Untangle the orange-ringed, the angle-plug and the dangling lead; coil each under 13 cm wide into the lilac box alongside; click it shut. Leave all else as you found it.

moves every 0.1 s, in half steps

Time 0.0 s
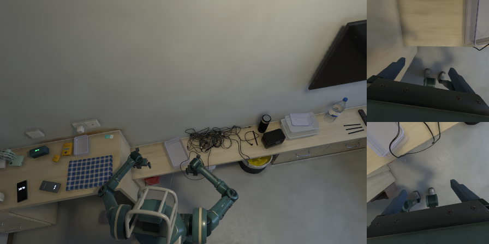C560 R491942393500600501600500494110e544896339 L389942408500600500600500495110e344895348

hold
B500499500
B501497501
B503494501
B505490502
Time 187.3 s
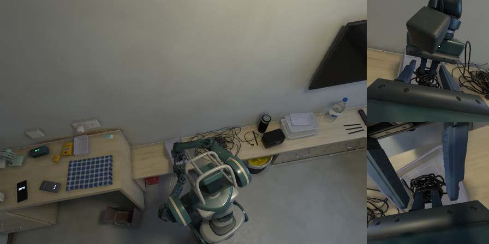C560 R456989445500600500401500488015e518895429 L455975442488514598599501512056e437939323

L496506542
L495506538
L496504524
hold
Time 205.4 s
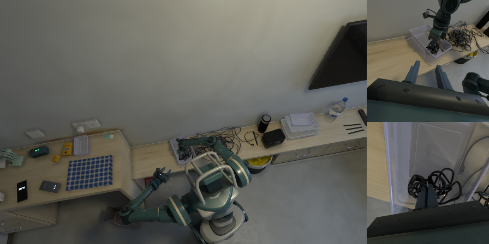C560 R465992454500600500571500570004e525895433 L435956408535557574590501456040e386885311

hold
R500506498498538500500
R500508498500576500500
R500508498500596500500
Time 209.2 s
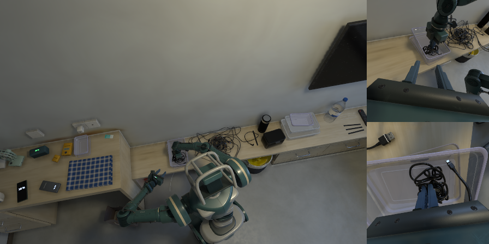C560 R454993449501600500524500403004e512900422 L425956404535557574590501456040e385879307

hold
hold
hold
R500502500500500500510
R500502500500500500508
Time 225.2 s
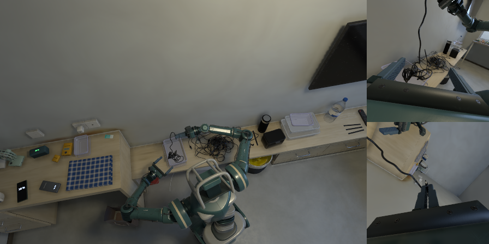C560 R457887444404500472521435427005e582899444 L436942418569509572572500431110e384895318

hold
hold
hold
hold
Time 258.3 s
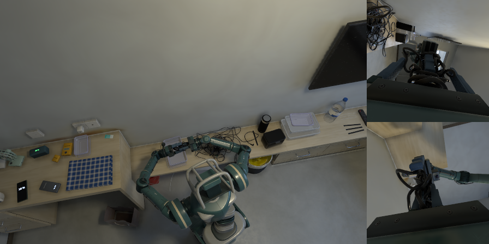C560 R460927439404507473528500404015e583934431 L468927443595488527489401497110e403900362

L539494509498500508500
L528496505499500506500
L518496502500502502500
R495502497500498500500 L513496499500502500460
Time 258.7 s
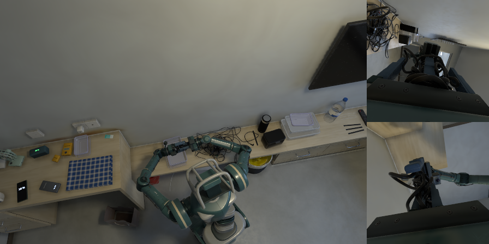C560 R460927439404507473527500404015e584934431 L473926444596493528493400498110e404898363

L511498498500502498460
L509496498500502498460
L509498498500502498490
L509498498500502500490
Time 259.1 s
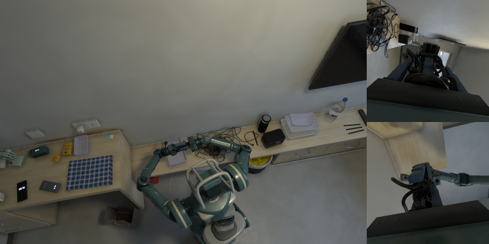C560 R460927439404507473528500404015e584934431 L473926444596493528493400498088e404898363

L509498498500502500490
L509498498500502500490
L509498498500502498490
L509498498500502498490
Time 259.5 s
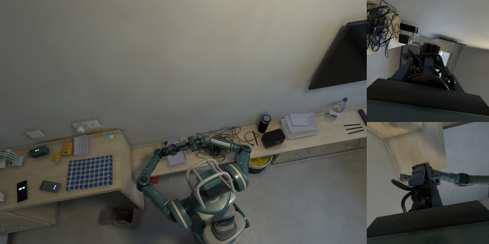C560 R460927439404507472528500404015e584934431 L473926444596493528493400498072e404898363

L509498498500502498490
L509498496500502498490
L509498496500502498490
R495502503 L509498496500502500490
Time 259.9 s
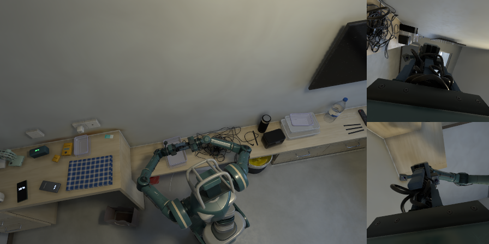C560 R460927438404507472528500404015e584934431 L473926445596493529493400498062e404898363

L510496494500504500490
L510496494500504498490
L512496495500504498490
L512498495500504500490
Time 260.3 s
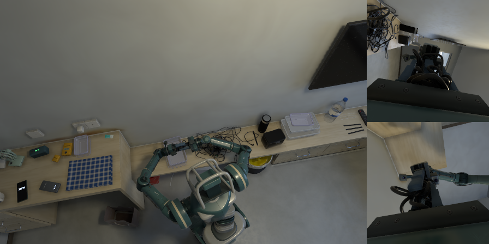C560 R460927438404507472528500404015e584934431 L472926445596493529493400498056e404898363

L512496495500504500490
L512496495500502498490
L512496495500502498490
hold
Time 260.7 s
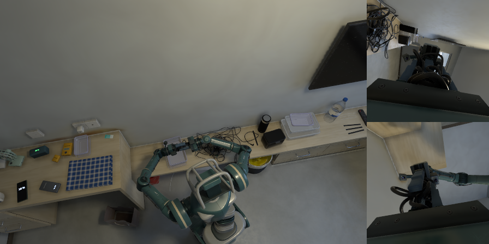C560 R460927438404507472529500404015e584934430 L472926445595493529493400498054e404898363

R495504505500502500511
hold
hold
L510496494500502500490
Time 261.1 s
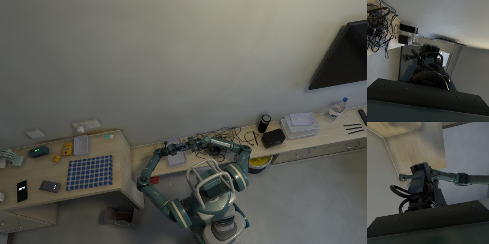C560 R460927438404507472528500404026e584934430 L473926445596493528493400498050e404898363

R496502507 L510498494500502498490
R508500510 L510496494500502498490
R521500513 L510498494499504498490e503494503
R529498517 L505498495498502500490e501492502
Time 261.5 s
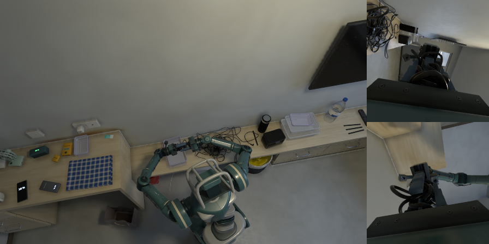C560 R462927438404507471529500404026e585934430 L474926445596493528493400498047e404898364

R534500521500502500497 Le498498500
R539498524500504500509 L491500494500500498500
R547498528
R560498533 L477500494
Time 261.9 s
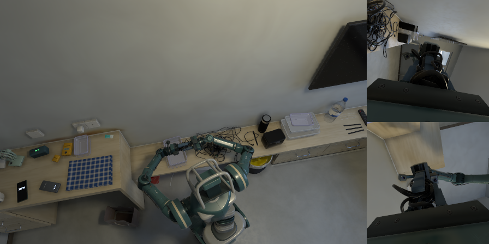C560 R467926439405507471529500404027e589933429 L477926445596493526493400498045e405897365

R572498534e558478481 L472502495500498500490
R574496532
R579496538 L467502498500498500490
R579496538 L468502496500498500490
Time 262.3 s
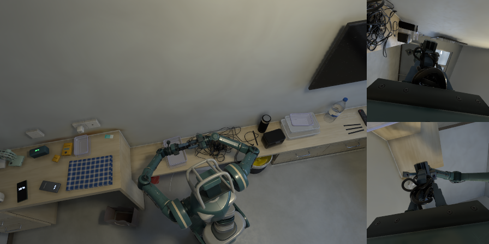C560 R477926442405507470530500404026e598930426 L478926444596493526493400499040e406897365

R577496539 L464504495500498500490
R556498532
hold
hold
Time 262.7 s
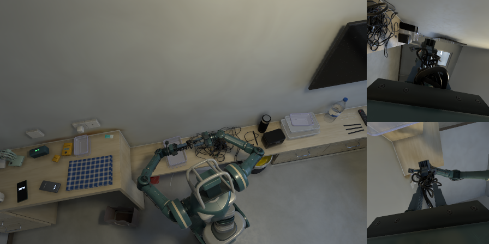C560 R488925447404507472528500404026e605927423 L474926444596493527493400499034e404897364

L496500499500500498494
hold
hold
hold
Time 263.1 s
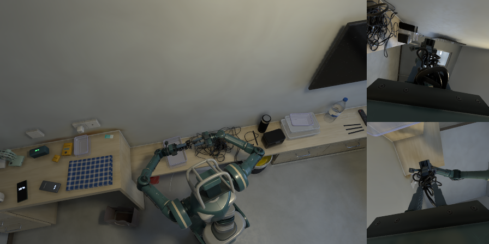C560 R488925447404507473527500404026e605927422 L474926444596492527492400498033e404898364

hold
hold
hold
hold
hold
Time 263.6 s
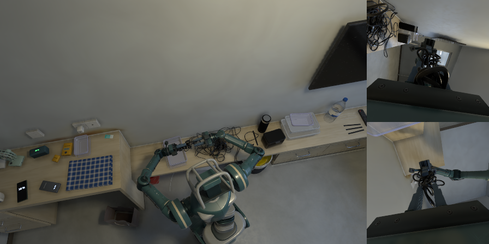C560 R488925447404507473527500404026e605927422 L474926444596492527492400498033e404898364

hold
R500500500500500500540
R500500500500500500540
R500500500500500500540
R500500500500500500540
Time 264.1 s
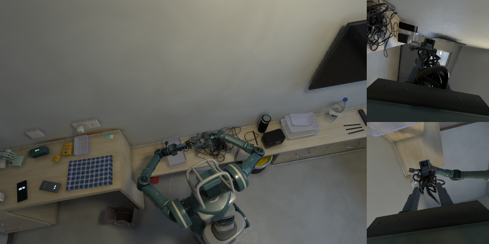C560 R488925447404507473527500404047e605927422 L474926444596492527492400498032e404898364

R500500500500500500540
R500500500500500500540
R500500500500500500540
R500500500500500500536
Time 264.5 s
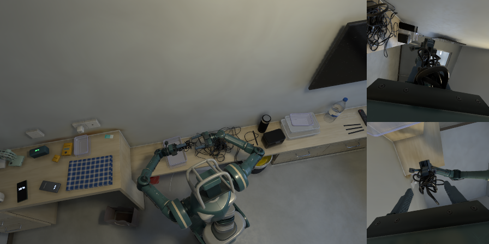C560 R488925447404507473527500404083e605927422 L474926444596492527492400498032e404898364

hold
hold
L500498500502500500506
hold
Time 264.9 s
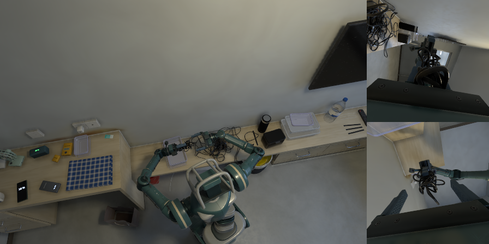C560 R488925447404507473527500404110e605927422 L474926444596492527492400498032e404898364

R500500500498498500500
R494500499490496498500
R486500497481494495500
R481500495475492494500
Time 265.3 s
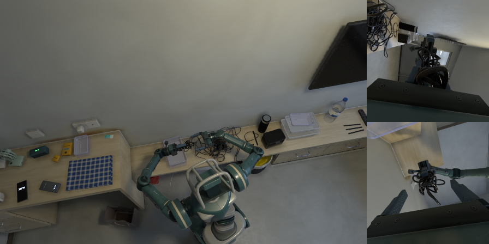C560 R487925447405507470530493405110e603927424 L474926444596492527493400498033e404897364

R481500495475492494500
R481502495475492494500
R481500495475492494500
R479500495476492496500
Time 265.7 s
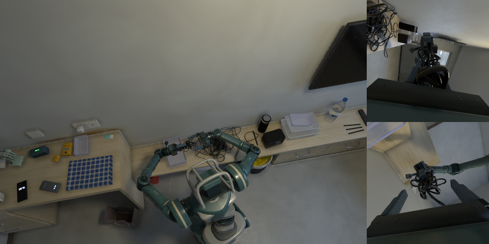C560 R483925446407504463535474410110e598929427 L474926444596492527493400498033e404897364

R475502494480494497500
R467502490488496497500
R462502487
R465500483500502500500
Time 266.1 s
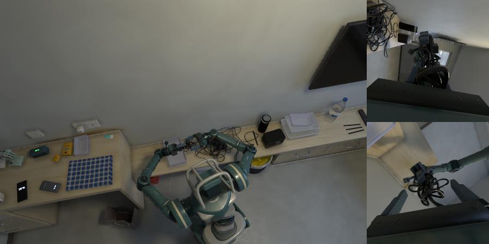C560 R476926444408502460537465414110e592931429 L474926444596492527493400498033e404897364

R470498480500504498500
R476496482502506499500 L500500500
R476498482503508497500
R469502484501512496500
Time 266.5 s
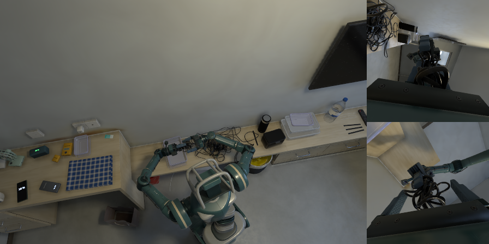C560 R470925440407504464533465412110e590931429 L474926444596492527493400498032e404898364

R462502487503514495500
R457504492505512497500
R455506497506510499500
R453508499506504501500e464500514
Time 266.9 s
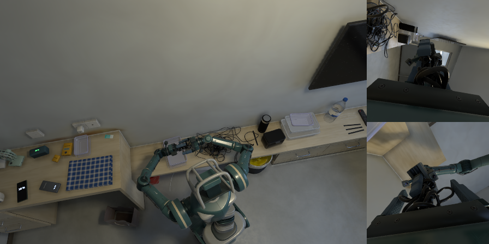C560 R463926439405507471525467409110e586931431 L473926444596492527493400498033e404898363

R455508499508500502500e460502513
R467506498506498501490
R481504495502500500460
R489502493500500500460
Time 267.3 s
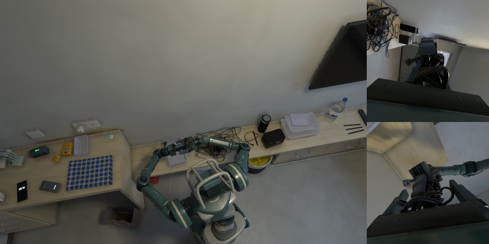C560 R457927439404508473524471407101e582931433 L472927444596493528493400498033e404897363

R491502494500498500460
R491504496498498501490
R491504496498500501490
R491506496500500500490
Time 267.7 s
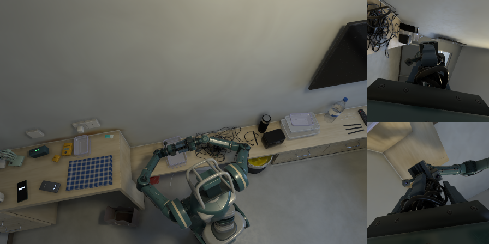C560 R457926439404507473524471407074e582931433 L472927444596493528493400498033e404898363

R491506496500498500490
R491506494500498500490
R493506494
hold
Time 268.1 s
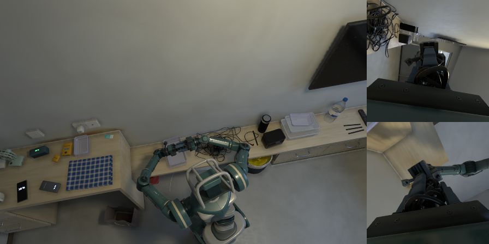C560 R457926439404507472525472407060e581931433 L472927444596493527493400498032e404898363

R493506496498500500494 L514492503500500500500
hold
L514492501
hold
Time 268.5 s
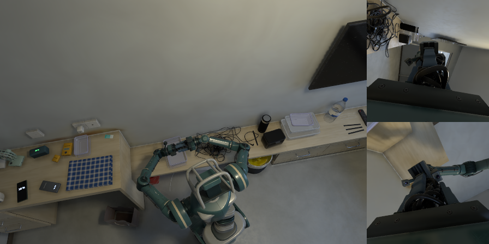C560 R457926439404507472525471407058e581931433 L472927444596493527493400499032e404897363

hold
R500500500500500500507
hold
hold
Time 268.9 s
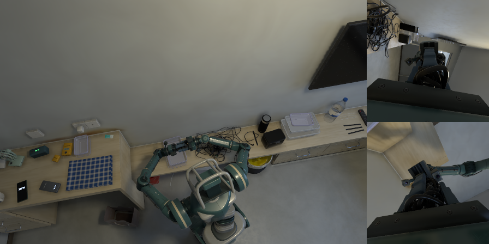C560 R458926439404508472525472407058e582930433 L473926444596493527493400498032e404897363

hold
R500500500
hold
hold
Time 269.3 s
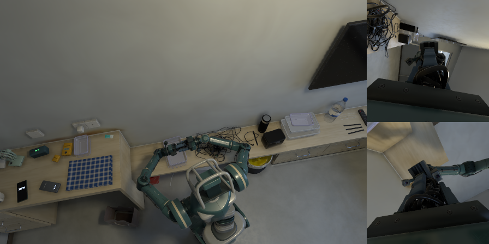C560 R458926440404508472525471407057e582930433 L473926444596493527493400498032e404897363

hold
hold
R496502499500500500520 L508498500500500500504
hold
hold
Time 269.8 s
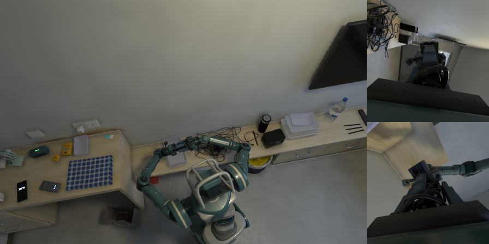C560 R458926440404508472524472407072e582930433 L473926444596493528493400498031e404897363

hold
hold
hold
R502502499
R516506502498500501500
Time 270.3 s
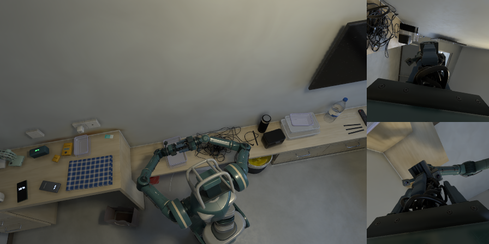C560 R458926440404508473524472407078e583930433 L473926444596493528493400498031e404897363

R529506507
R540504512
R552498515
R567496514
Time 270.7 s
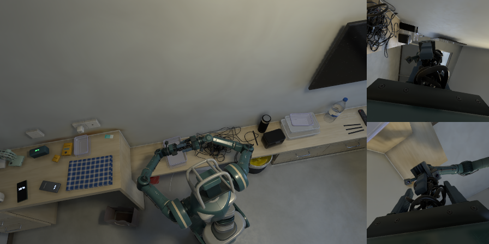C560 R466926441404507472524471408078e589930431 L474926444596493527493400498030e404897364

R577496514
R588494511
R594492510
R595492508
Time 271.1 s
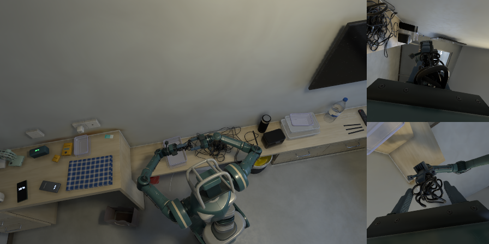C560 R483925443404507473524471407078e603926425 L474926444596493527493400498030e404897364

R575494506e554480466
R538496503e526496479
hold
R500500500
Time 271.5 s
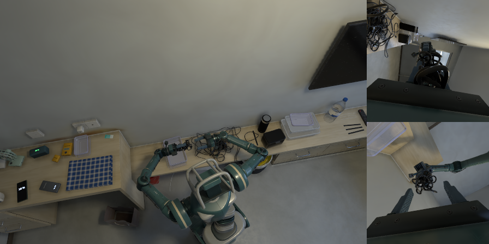C560 R493924444404507473524471407077e610923420 L474926444596493527493400498030e404897364

hold
R508504500507494498473 L498504501504506507500
R524510502521484491500 L494514501511516521500
R538516505534476486500 L491524502519522533500
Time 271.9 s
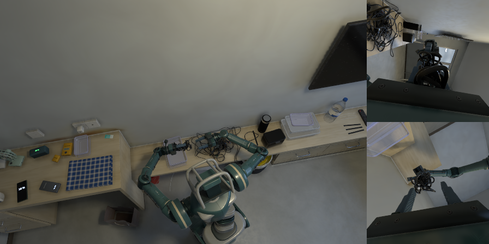C560 R496926444407514467530479407060e610922421 L473928444598501520502400493030e406896366

R542518504539472485500 L489528503522526538500
R544520504539470483500 L489528503522528538500
R544520504537470482500 L487528503522526538500
R544520504537470482500 L487528503521526540500
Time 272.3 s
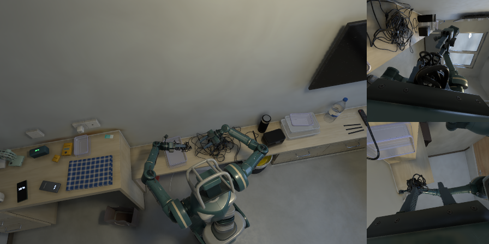C560 R505930445418536455548499412050e609918424 L470934445596526504526407475030e413892372

R544520504537470484500 L485528504521526540500
R544518506539472485500 L485526504521526540500
R543518508539472485500 L485528504522526538500
R545518509537472482500 L485526504522526538500
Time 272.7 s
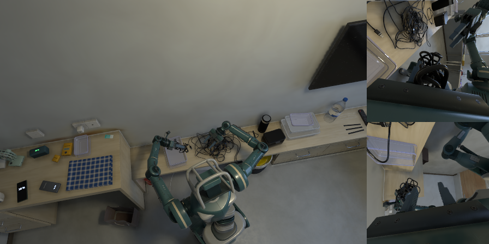C560 R514934447433557453566515426050e609914426 L467939446585552493544422455030e421888378

R545520509537470482500 L482528506521528540500e531492518
R545518509537470484500 L482526508521526540500e523496516
R545518511539470485500 L480528507522526538500
R546518513539472483500 L480526507522526538500
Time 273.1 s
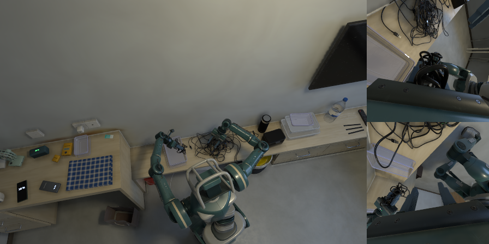C560 R524938449451577459582524447050e609911427 L463945447565575488552445435030e426886381

R544516513539472483500 L479524509521526540500e519480509
R544516513537472484500 L481524510522526538500
R546516513537470484500 L479524509522528538500
R546514515537470484500 L477522509521528540500e510478502
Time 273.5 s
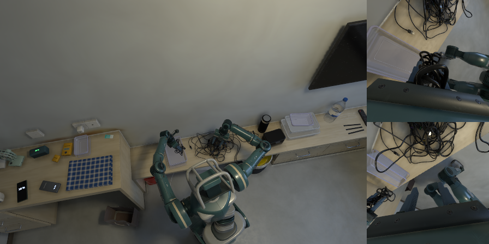C560 R533941452468591474593525472050e612907426 L459950449539592490550470418030e430882382

R544514515537472482500 L479520511522526538500
R544514515537472482500 L476524513522526538500e504482499
R544514515539472485500 L477526511522526538500e504484501
R543512517539470485500 L482536508517522531500e500500500
